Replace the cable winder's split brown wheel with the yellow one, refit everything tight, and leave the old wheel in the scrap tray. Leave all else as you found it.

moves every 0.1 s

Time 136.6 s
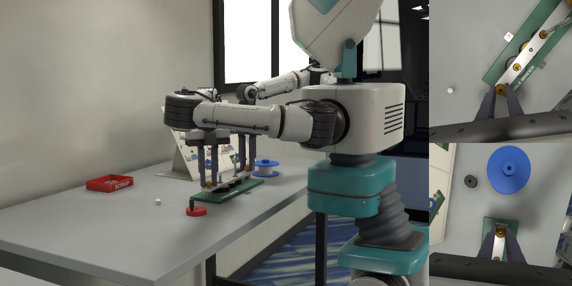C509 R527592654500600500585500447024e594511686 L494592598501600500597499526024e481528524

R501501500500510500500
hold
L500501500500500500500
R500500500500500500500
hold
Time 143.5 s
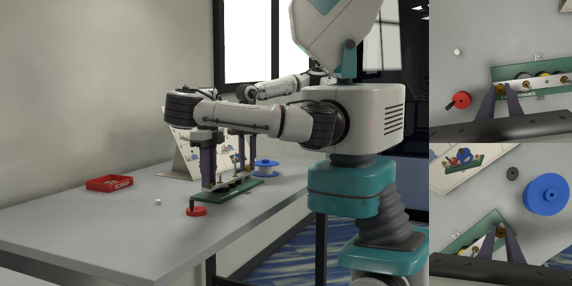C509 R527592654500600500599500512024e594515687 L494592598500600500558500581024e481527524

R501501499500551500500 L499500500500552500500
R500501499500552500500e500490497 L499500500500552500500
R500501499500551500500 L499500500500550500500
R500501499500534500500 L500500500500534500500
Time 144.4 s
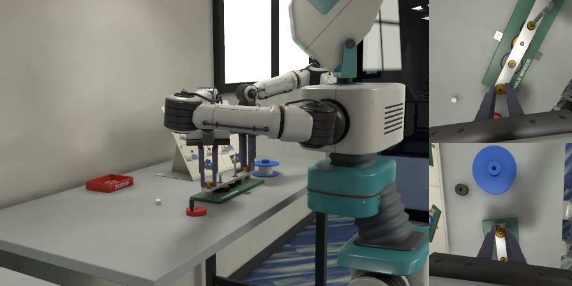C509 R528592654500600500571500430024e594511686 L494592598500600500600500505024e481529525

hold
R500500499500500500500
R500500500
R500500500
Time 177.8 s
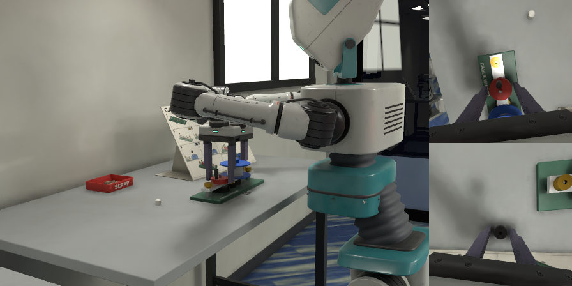C509 R522602693500600500430500428050e596534692 L503592613500600500414500552072e484522540

R500500500500500500460
R500500500500500500460
R500500500500500500460
hold
hold
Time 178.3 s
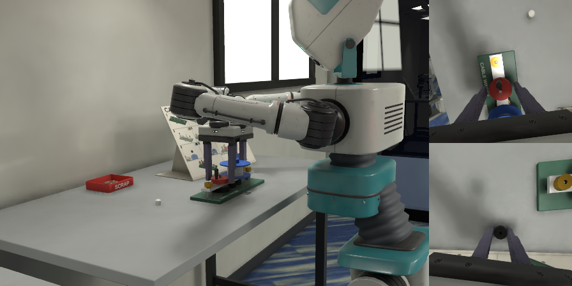C509 R522602693500600500430500428031e596534692 L503592613500600500414500552072e484523540

R500500500500500500465
hold
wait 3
L500495500e501494499
L500488500
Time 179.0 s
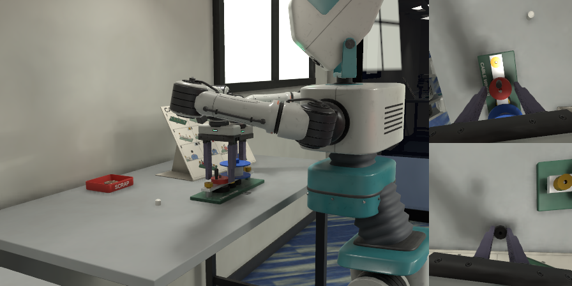C509 R522602693500600500430500428030e596534692 L503590613500600500414500552072e484521540

L501479500
L500470500
L496469498500500500460
L488474494
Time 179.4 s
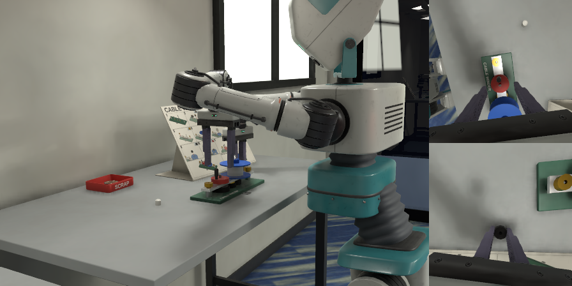C509 R522602693500600500430500428030e596534692 L502578612500600501414499552072e485516539

L476483487
L464491481
L458499478
L456505477
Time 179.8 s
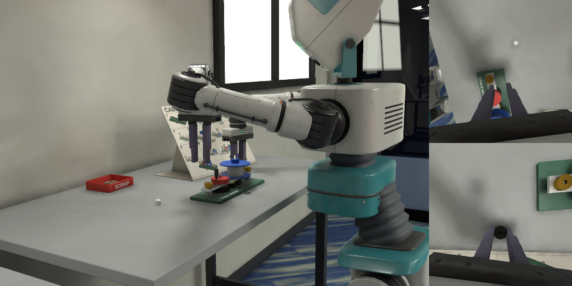C509 R522602693500600500430500428030e596534692 L486575604500600501414500552032e483517530

L456509477
L458513478e498507481
L459518479
L461522480
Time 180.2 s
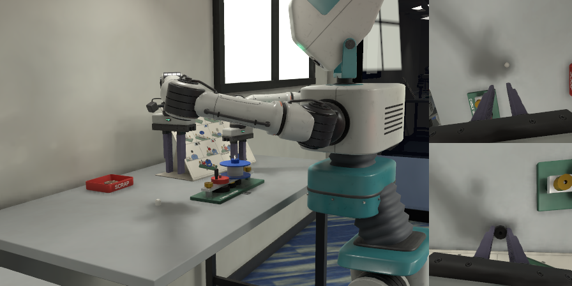C509 R522602693500600500430500428030e596534692 L467581595500600501414500552032e482521522

L466528482
L473533486
L481531491
L491523495
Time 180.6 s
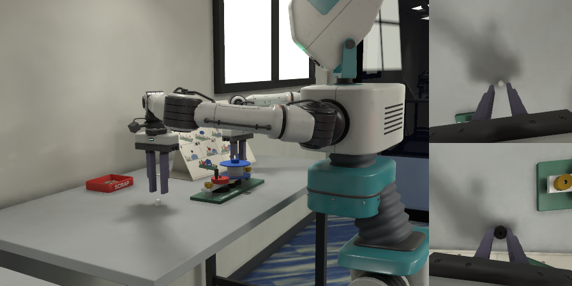C509 R522602693500600500430500428030e596534692 L456595589500600500414500552032e481527518

L497514498
hold
L500501501
hold
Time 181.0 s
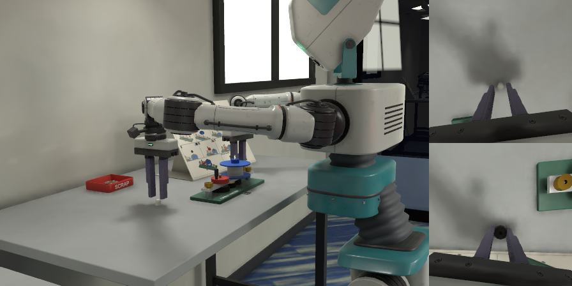C509 R522602693500600500430500428030e596534692 L456597589500600500414500552032e481529518

hold
L500500500
R500498500
R500491499500498500500
R500480498500495500500
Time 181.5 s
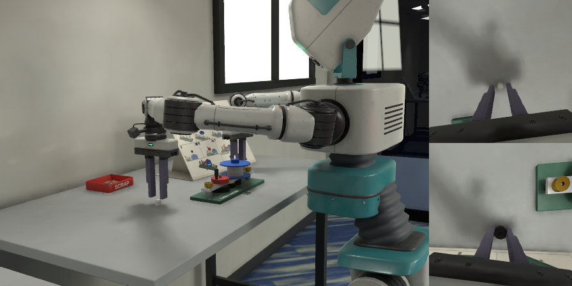C509 R522600693500600500432500427030e596533692 L456597589500600501414500552032e481529518

R499467491500491500500
R498458482500486500500
R497458472500483500500
R497462464500483500500
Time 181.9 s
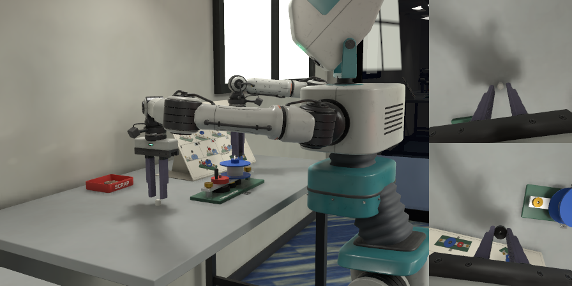C509 R520582683500600500449500414030e595526690 L456597589500600500414500552032e481529518

R496467458500483500500
R495472453499482499500
R495477451499482499500
R495482449500483500500e483487486
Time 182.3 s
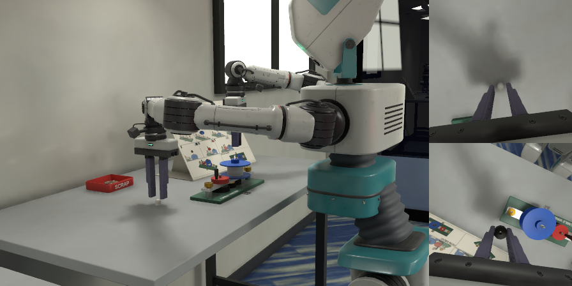C509 R518571662500600500474500403030e589520685 L456597589500600500414500552032e481529518

R495487448500483500500e482488484
R495491448499483500500
R495499451499484500500
R496506457499486500500
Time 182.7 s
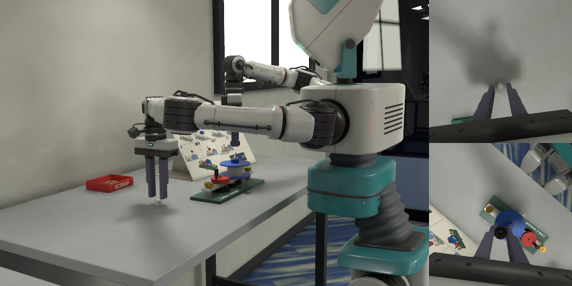C509 R516568640500600501499501400030e581516678 L456597589500600500414500552032e481529518

R497513472499490500500
R498515488500494500500
R500510497
hold
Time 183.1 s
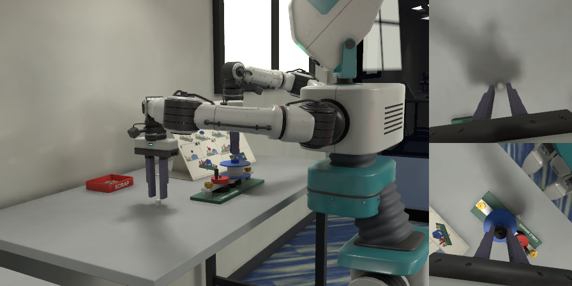C509 R516573635500600500507500400030e577518675 L456597589500600501414500552032e481529518

hold
hold
hold
hold
R500500501
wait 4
R500501500
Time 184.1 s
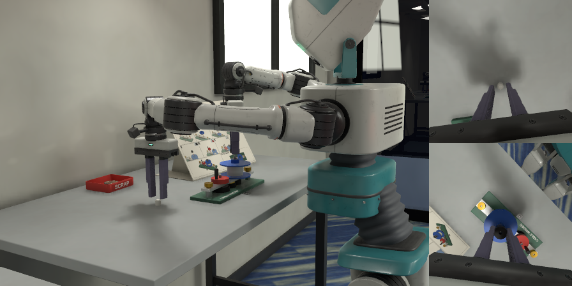C509 R516573635500600500507500400030e577518676 L456597589500600501414500552032e481529518

R500503500
R500504500
R500505500
R500505500
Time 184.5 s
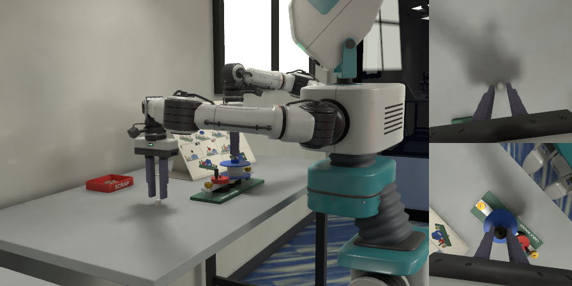C509 R516574635500600500507500400030e577519676 L456597589500600501414500552032e481529518

R500506500
R500505500
R500504500
hold
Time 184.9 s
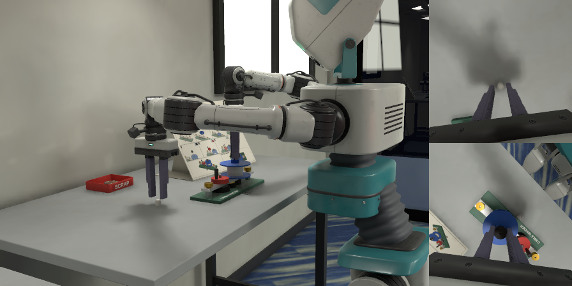C509 R516576635500600500507500400030e577520676 L456597589500600501414500552032e481529518

hold
R499501500500523500500
R499501500500546500500
R499501500500554500500e503492500
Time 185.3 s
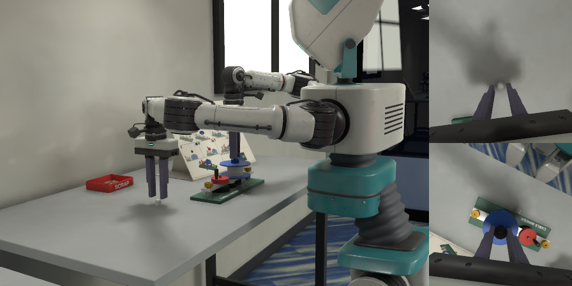C509 R516576635500600500464500407030e577519676 L456597589500600501414500552032e481529518

R499501500500555500500
R499501500500555500500
R499501500500555501500
R499501500500555500500
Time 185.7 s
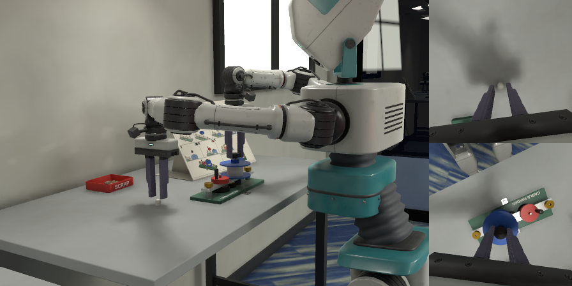C509 R516576635500600500407500464030e578516676 L456597589500600501414500552032e481529518

R499501500500555500500
R499501500500554501500e503489498
R499501500500554500500
R499501500500555500500
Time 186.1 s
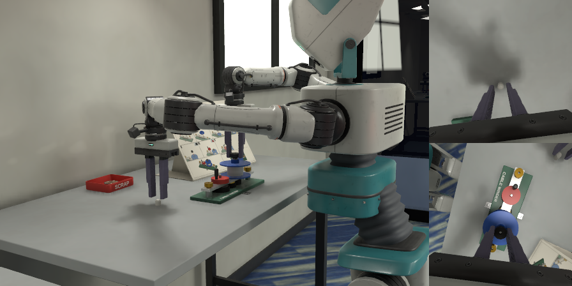C509 R516576635500600500411500545030e579512675 L456597589500600501414500552032e481529518

R499501500501555500500
R499501500501554500500
R499501500500554500500
R499501500500555500500e502488496
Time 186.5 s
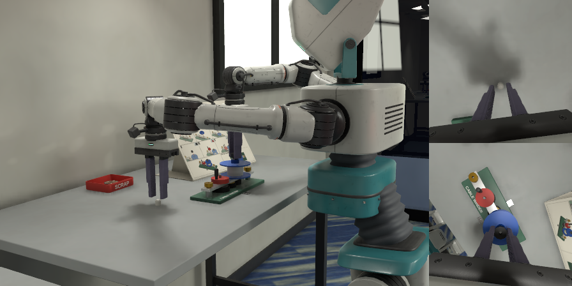C509 R516577635500600499473501596030e580509674 L456597589500600501414500552032e481529518

R499501500501555500500
R499501500501554500500
R499501501500554500500
R499501501500555500500
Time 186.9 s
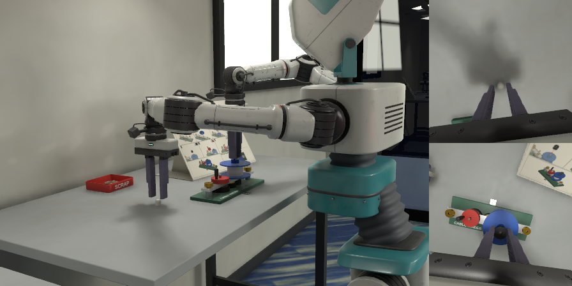C509 R516577635500600500553501585030e581504673 L456597589500600501414500552032e481529518

R499501501501555500500e502487492
R499501501500554500500
R499501501500554500500
R499501501500555499500
